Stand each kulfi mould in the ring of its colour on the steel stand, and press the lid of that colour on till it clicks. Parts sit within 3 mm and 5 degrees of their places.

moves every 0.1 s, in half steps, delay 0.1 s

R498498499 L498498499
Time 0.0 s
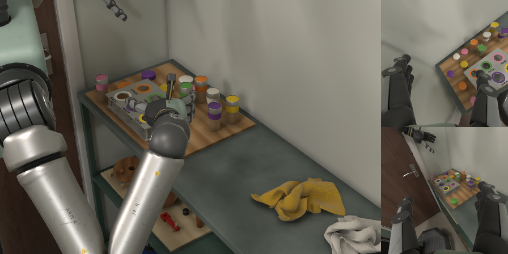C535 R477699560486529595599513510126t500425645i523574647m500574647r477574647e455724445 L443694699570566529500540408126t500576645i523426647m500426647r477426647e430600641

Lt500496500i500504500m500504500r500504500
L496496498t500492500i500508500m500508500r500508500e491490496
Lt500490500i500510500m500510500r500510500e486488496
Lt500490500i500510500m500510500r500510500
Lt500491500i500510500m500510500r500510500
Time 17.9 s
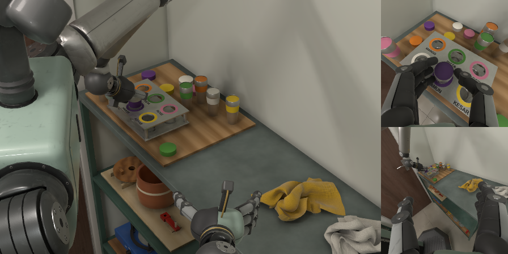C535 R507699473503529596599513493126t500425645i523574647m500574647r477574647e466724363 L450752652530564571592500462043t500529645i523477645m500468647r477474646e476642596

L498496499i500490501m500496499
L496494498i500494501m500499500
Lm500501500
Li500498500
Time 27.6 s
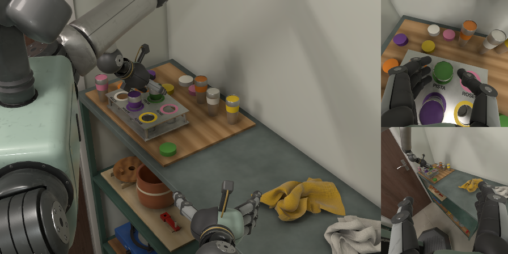C535 R507699473503529596599513493126t500425645i523574647m500574647r477574647e466724363 L464752663546571553573503432054t500536645i523466646m500464646r477466646e473644599

L518450504503486499500
L538446508503474499500
L557454514503466497500e555446419
L567466521503464497500e547456422
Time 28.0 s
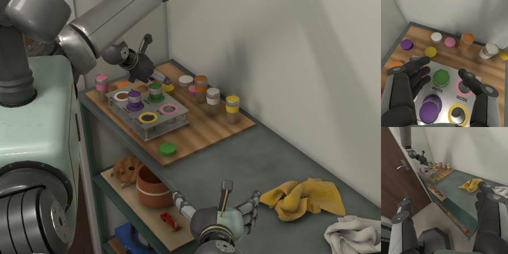C535 R507699473503530596599513493126t500425645i523574647m500574647r477574647e466724363 L468743664541570558579503439057t500538644i523464646m500463646r477464646e480636591

L574476526503464497500e544472425
L576482527505462498500e541488433
L576490527506462496500e534500447
L575496524506462496500e539524452
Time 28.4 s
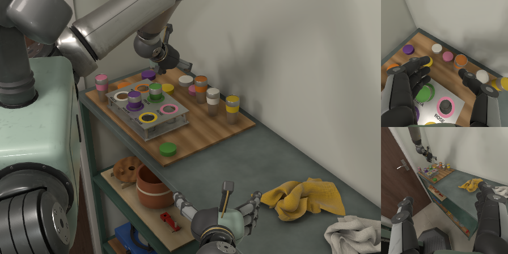C535 R507699472503529596599513493126t500425645i523574647m500574647r477574647e466724363 L483738670526568569593503462057t500538644i523463646m500463646r477464646e489630576

L569508522506464496500e550556446
L558518517503468497500e549572449
L537524510503474497500e534568467
L517522505503482499500e519548482
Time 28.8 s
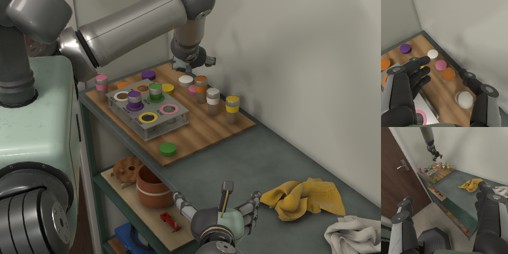C535 R507699472503529596599513493126t500425645i523574647m500574647r477574647e466724363 L499739676507565576599501490057t500538644i523463646m500463646r477464646e499642564

Le509528495
L498502499501498498500
hold
hold
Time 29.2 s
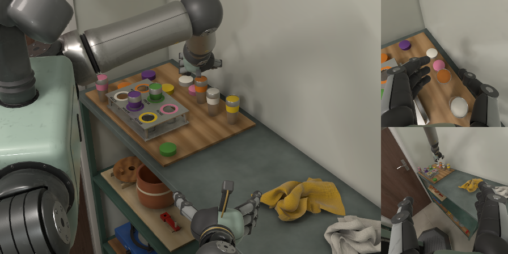C535 R507699472503529596599513493126t500425645i523574647m500574647r477574647e466724363 L500742676503564577600500496057t500538644i523463646m500463646r477463646e500645563

hold
hold
L497498501
L498498504
hold
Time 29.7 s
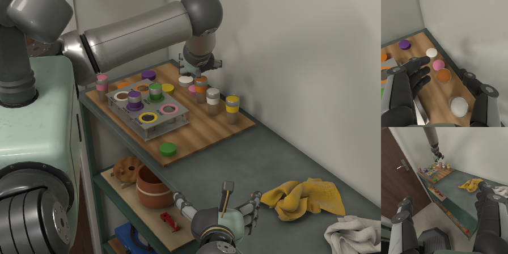C535 R507699472503529596599513493126t500425645i523574647m500574647r477574647e466724363 L500742676504564577600500495057t500538644i523463646m500463646r477463646e500645564

hold
hold
L499510497
L499522497499500502500e506528496
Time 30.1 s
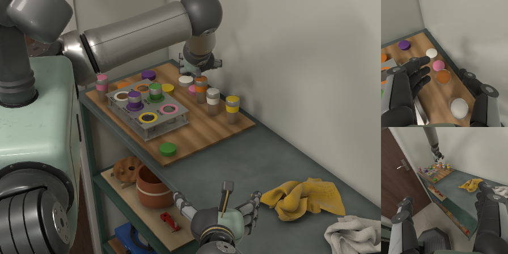C535 R507699472503529596599513493126t500425645i523574647m500574647r477574647e466724363 L501743677504564577600500495057t500538644i523463646m500463646r477463646e500646564

L498532499e510546491
L500536500e512558488
L498540499e510560487
L498538499t500498500i500501500m500502500r500501500e509560489
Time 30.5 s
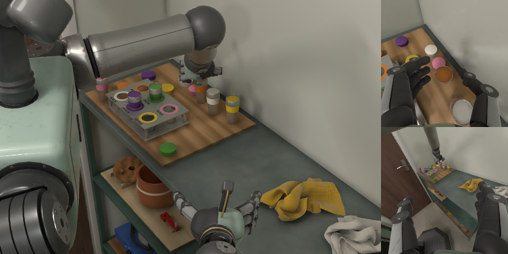C535 R507699472503529596599513493126t500425645i523574647m500574647r477574647e466724363 L501751677503564577600501496057t500538644i523463646m500463646r477463646e502657562

L498528499m500501500e503540493
L497518497t500493499i500503500m500504500r500504500e500520500
L496506498t500500501i500500501m500500501r500500501e499508502
Lt500495500i500503500m500503500r500503500e500506500
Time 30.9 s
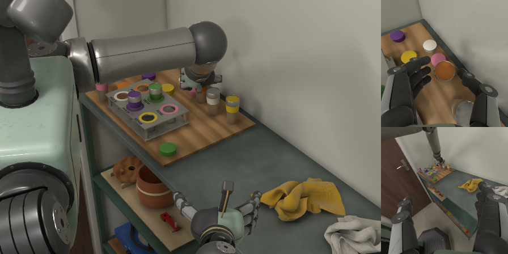C535 R507699473503529596599513493126t500425645i523574647m500574647r477574647e466724363 L501756677503564577600501495052t500535644i523465646m500465646r477465646e503662561

L498498499t500502500i500501500m500501500r500500501
Lt500499500i500501500m500502500r500502500
Lt500496500i500504500m500504500r500504500
Li500507501m500508500r500506500
Lt500495500i500510500m500505500
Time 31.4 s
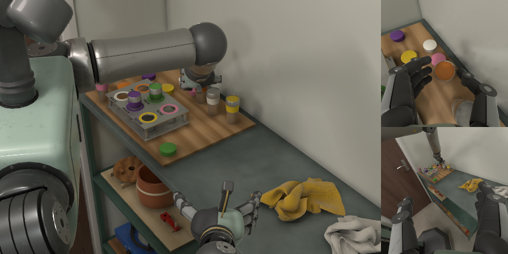C535 R507699472503529596599513493126t500425645i523574647m500574647r477574647e466724363 L501756677503564577600501495049t500534645i523467646m500467647r477467647e503663561

Lt500496500i500505500m500505500r500505500
Lt500496500i500505500m500505500r500506500
Lt500500501i500501500m500501500r500501500
Lt500489497i500505498m500506498r500505498
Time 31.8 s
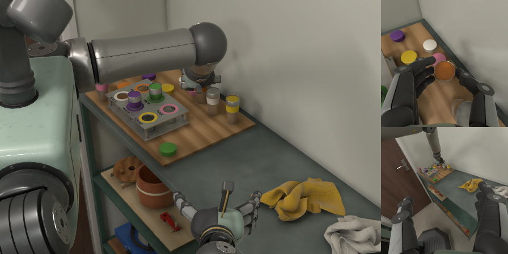C535 R507699472503529596599513493126t500425645i523574647m500574647r477574647e466724363 L501756677503564577600501495039t500529645i523475647m500473647r477474647e503663561

Lt500479493i500510497m500511497r500509497
Lt500475491i500512497m500514496r500511497
Lt500481493i500507498r500509498
Lt500483494m500518495r500511497
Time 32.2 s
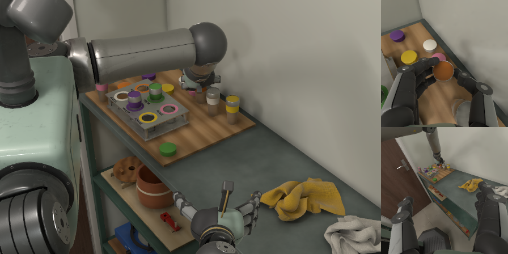C535 R507699472503529596599513493126t500425645i523574647m500574647r477574647e466724363 L501756677503564577600501495036t500524644i523484644m500471647r477476646e503663561

Lt500486496i500500501m500515497r500510498
Lt500488496i500499501m500514497r500509498
Lt500489497i500498501r500508498
L498496499t500491498i500497501m500511498r500507499
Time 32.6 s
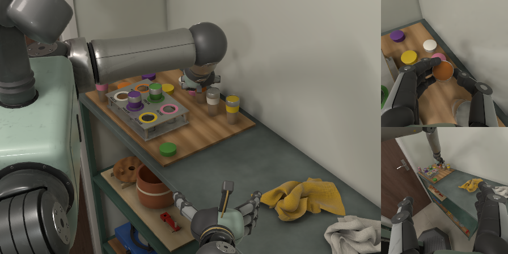C535 R507699472503529596599513493126t500425645i523574647m500574647r477574647e466724363 L501756677503564577600501495036t500525644i523484644m500471647r477476646e503663561

L494480499t500492498i500496501r500506499
L487460501498498499500t500493498m500512497r500505499
L460448502498494499500t500493498m500511497
L431444502499492502500t500494498r500504499
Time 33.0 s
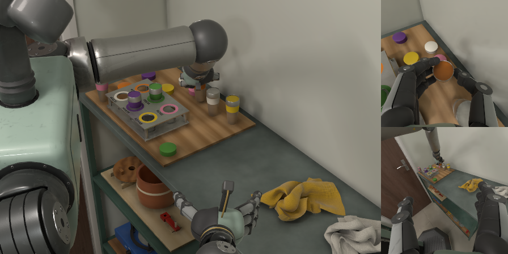C535 R507699473503529596599513493126t500425645i523574647m500574647r477574647e466724363 L499751677502565576600501496037t500526644i523481645m500471647r477477646e503657560

L411450504499492502500i500500501e494462508
L402460505499492502500t500492498i500501500e490466517
L396470507499490502500t500490498m500511498e488474523
L399476506499490502500e489486526
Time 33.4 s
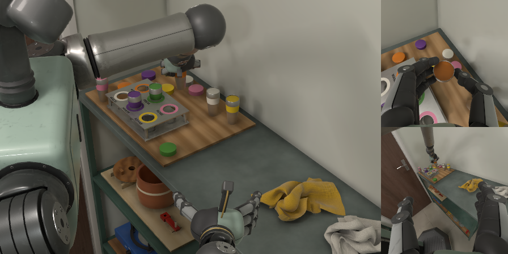C535 R507699472503529596599513493126t500425645i523574647m500574647r477574647e466724363 L479741678497565576600502503037t500527644i523481646m500472647r477477646e501650564

L404480506499490502500r500504499e487492529
L408486505499490502500t500491498e487496529
L431496502499492502500t500492498m500510498e487498525
L454500501500494500500t500493498m500509498r500503499e493504516
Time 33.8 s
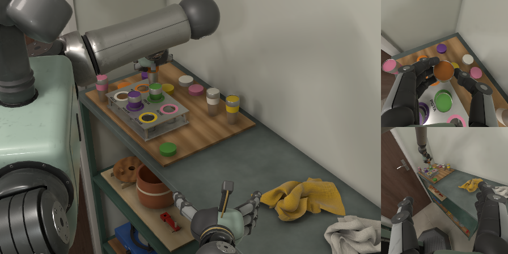C535 R507699473503529596599513493126t500425645i523574647m500574647r477574647e466724363 L459738679490566575599503510037t500526645i523481645m500472647r477477646e498649570

L478502499500496500500e497504507
Lt500494498i500499500e499500502
hold
hold
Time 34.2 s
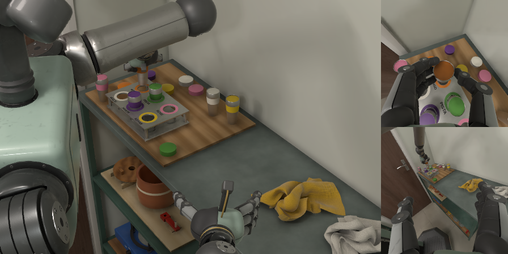C535 R507699473503529596599513493126t500425645i523574647m500574647r477574647e466724363 L455739679488566574599503512037t500527645i523481645m500472647r477477646e497649571

Lt500492498i500501500m500510497
Lt500491498
hold
L497498497m500510498
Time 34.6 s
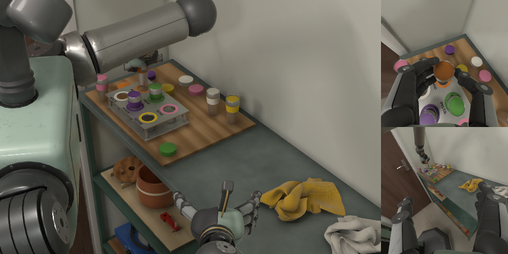C535 R507699473503529596599513493126t500425645i523574647m500574647r477574647e466724363 L455739679488566574599503513037t500527645i523482645m500472647r477477646e497649571

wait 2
L499496497
hold
L499504497t500492498
L497516497502500501500
L497526497m500510498
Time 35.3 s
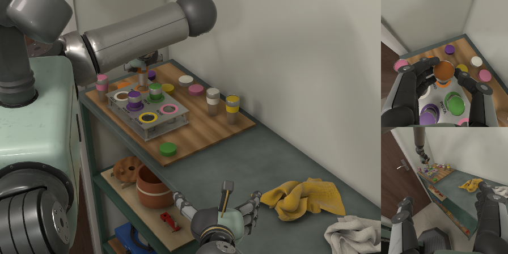C535 R507699473503529596599513493126t500425645i523574647m500574647r477574647e466724363 L455739679488566574599503513037t500527645i523482645m500472647r477477646e497649571

L498528499
L497530497
L497532497
L496530498
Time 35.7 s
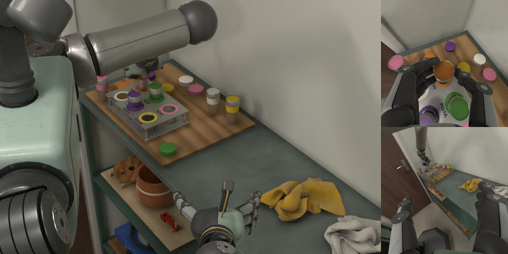C535 R507699473503529596599513493126t500425645i523574647m500574647r477574647e466724363 L455747679488565575599504513037t500527645i523482645m500472647r477477646e498656572

L498526499
L499520497
L499514497
L499508497t500493498
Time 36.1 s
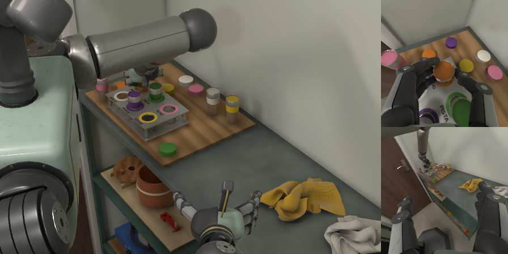C535 R507699473503529596599513493126t500425645i523574647m500574647r477574647e466724363 L455752679488565575599504513037t500527645i523482645m500472647r477477646e497660572

hold
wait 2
L498496499t500496499m500505499r500501500
L498494499t500499500m500500501r500500501
Lt500501500i500499500m500499500r500499500
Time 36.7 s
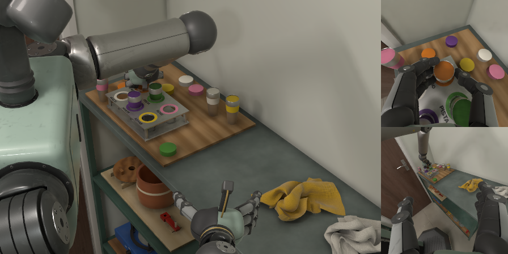C535 R507699473503529596599513493126t500425645i523574647m500574647r477574647e466724363 L455753679488565575599504512038t500527645i523482645m500472647r477477646e497661573

L499494497
L498494499t500501500i500498500m500500499r500499499
L498494499t500501500i500498500m500499500r500498500
Lt500505500i500494500m500495500r500494500
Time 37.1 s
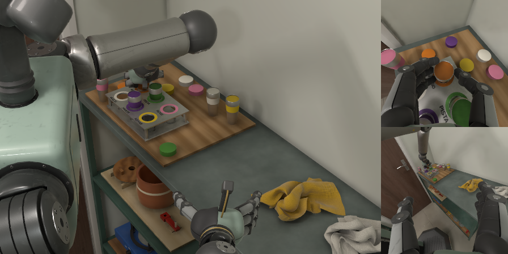C535 R507699473503529596599513493126t500425645i523574647m500574647r477574647e466724363 L455753679488565575599504512040t500529645i523481645m500471647r477476646e497661573

Lt500509500i500487501m500493500r500491501
Lt500508500i500487501m500494499r500491500
Lt500505500i500490501m500498499r500494500
Lt500502500
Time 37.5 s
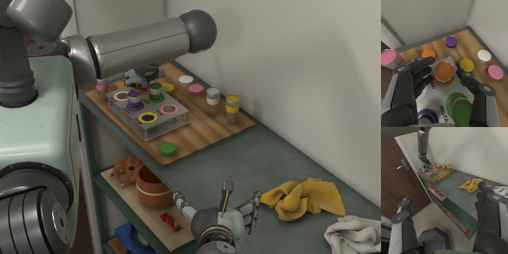C535 R507699473503529596599513493126t500425645i523574647m500574647r477574647e466724363 L455752679488565575599504513053t500536645i523469646m500464647r477467647e497660573

L496496498t500501500i500497500r500498500e498494504
L489480500501502498500t500502500i500497500m500498500r500497500e497484507
L476464500499504497500e495474507
L451452502496508498500e487470520
